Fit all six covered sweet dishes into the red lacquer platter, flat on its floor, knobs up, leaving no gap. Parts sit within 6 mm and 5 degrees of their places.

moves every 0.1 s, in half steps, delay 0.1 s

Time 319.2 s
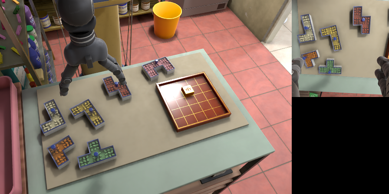C554 R464640363500600501594500534152t500408677i515590678m485590678e362519379

R501498503
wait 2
Re500500496
Re500498494
Re501496492
Re502496490
Re502494490
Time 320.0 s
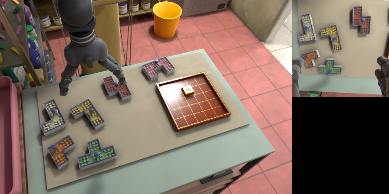C554 R464640363500600501594500534152t500408677i515590678m485590678e362518378

R501500503e502494490
Re502492490
Re503490488
Re504490486
Re505488487
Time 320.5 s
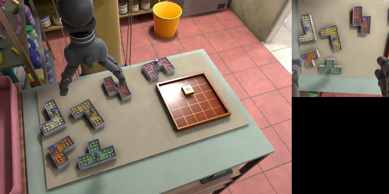C554 R464640363500600501594500534152t500408677i515590678m485590678e364514375

Re505486487
Re505488487
Re505488487
Re505488487
R501498503e505488487
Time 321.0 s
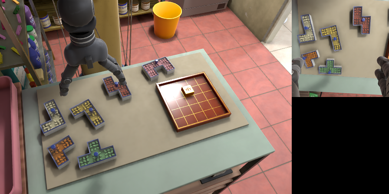C554 R464640363500600501594500534152t500408677i515590678m485590678e365510372

Re505488487
Re505488487
Re505488487
Re506486490
Re505488489
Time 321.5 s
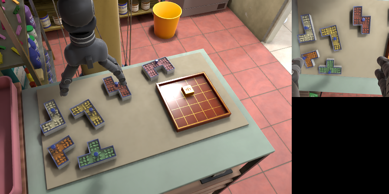C554 R464640363500600501594500534152t500408677i515590678m485590678e367505369

Re505490489
Re506488490
Re506488490
Re506490492
Re503492493
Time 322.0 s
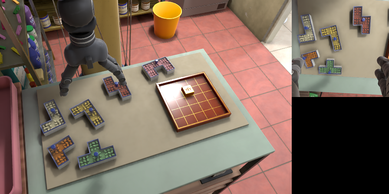C554 R464640363500600501594500534152t500408677i515590678m485590678e370500367

Re502494494
Re502494494
hold
Re502498496
R500496504
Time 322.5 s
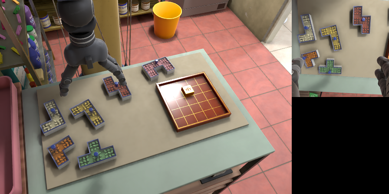C554 R464640363500600501594500534152t500408677i515590678m485590678e371498365

R503492503e501498498
hold
hold
hold
hold
B500502500
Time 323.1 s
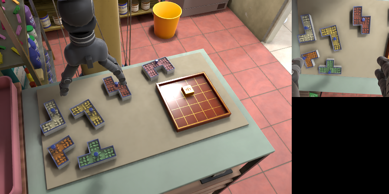C554 R464640363500600501594500534152t500408677i515590678m485590678e372497365

B500510500
B500523500
B500537500
B500548500
B500555500
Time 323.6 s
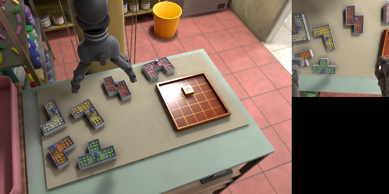C554 R475640367500600501594500534152t500408677i515590678m485590678e381497368

B500559500
R494498500 B500559500
B500555500
B500546501
B500534501
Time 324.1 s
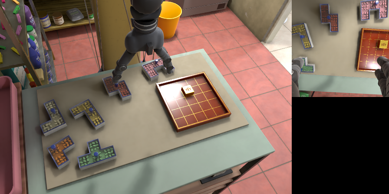C554 R504640377500600501594500534152t500408677i515590678m485590678e409497379

B500520500
hold
hold
hold
hold
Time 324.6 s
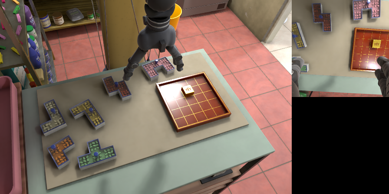C554 R510640379500600501594500534152t500408677i515590678m485590678e418497382

hold
R494500498500494500500t500502500i500498500m500498500
R473506487502488501500t500511500i500489500m500489500
R452512476504482500500t500512500i500488500m500488500
R438516468504476500500t500511499i500489499m500489499e440528503
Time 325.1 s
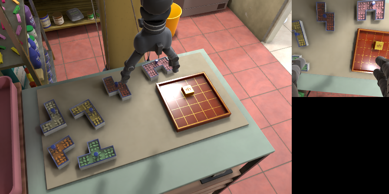C554 R505641376500600502591499542141t500417677i515581679m485581679e413498382

R427522463504470500500t500508499i500490499m500490499e433538505
R424524460506466500500t500506500i500489500m500489500e437536506
R424524458506466502500t500506500i500488500m500488500e437546506
R424524458506466502500t500506500i500488500m500488500e448542506
R422526459506466502500t500507500i500488500m500488500e460528507
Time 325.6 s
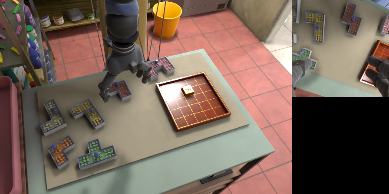C554 R484649365498600508574496568114t500428677i515565678m485565678e395508384

R424524458505466504500t500508500i500488500m500488500e458540506
R424526460505466504500t500508500i500488500m500488500e470536505
R422530459505466504500t500509500i500488500m500488500
R424528458505466504500t500509500i500488500m500488500
R424528458504466506500t500510500i500488500m500488500e487534501
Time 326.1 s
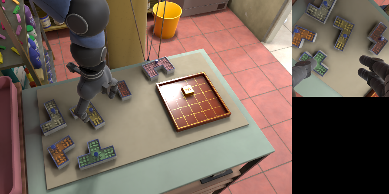C554 R462657353492599513548492587085t500440677i515547678m485547678e388513386

R424530458504466506500t500510500i500488500m500488500e487536501
R424534460504466506500t500510500i500488500m500488500
R424532458502464505500t500511500i500488500m500488500
R426534458502464505500t500512500i500488500m500488500e496530498
R426540460501466507500t500512500i500489500m500489500e499542497
